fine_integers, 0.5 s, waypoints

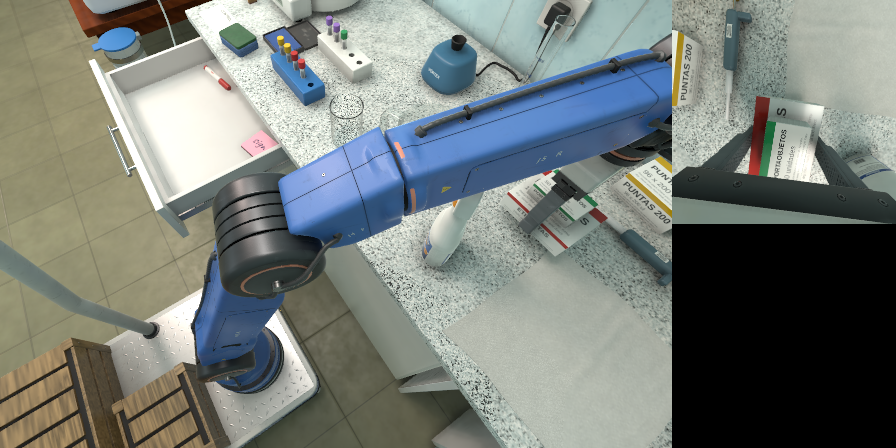R 937 -280 963, -1 0 -100, -100 0 1, 99. Camera 466 -330 1490, 23 40 -89, 84 -54 -2
93697,-28045,96313,22166,-22171,-62,9873

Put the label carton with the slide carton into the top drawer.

77573,-36524,96196,22174,-22171,-53,9666
